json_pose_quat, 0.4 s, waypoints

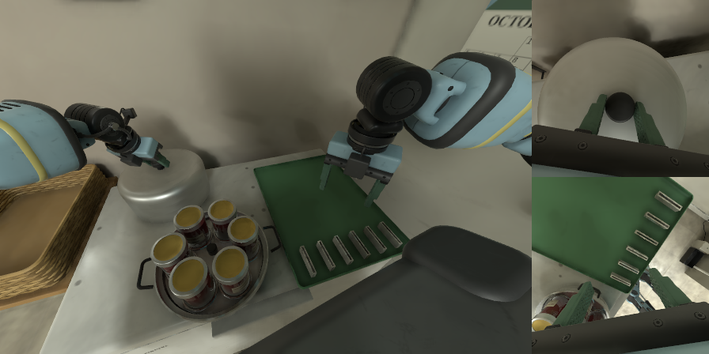R 352 -301 207, 0 0 -100, -82 -57 0, 84. L 729 87 142, 42 -25 -88, -52 -86 0, 41. Base. Camera 176 -34 498, 67 -30 -68, -41 -91 0
{"right": {"position": [0.352, -0.301, 0.207], "rotation": [0.001, 0.885, -0.466, 0.000], "gripper": 0.084}, "left": {"position": [0.729, 0.087, 0.142], "rotation": [0.065, 0.933, -0.260, 0.241], "gripper": 0.041}, "base": [0.000, 0.000, 0.000]}

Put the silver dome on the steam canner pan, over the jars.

{"left": {"position": [0.726, 0.086, 0.152], "gripper": 0.001}}
